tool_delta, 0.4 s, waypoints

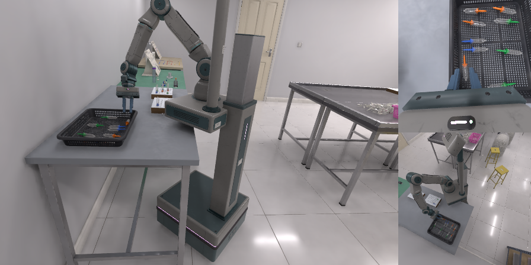R -342 396 1047, 7 85 -52, -99 -1 -14, 22. Base. Camera 465, 3 43 90, 100 -8 0

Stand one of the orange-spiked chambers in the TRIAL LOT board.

R473500541 B500500500
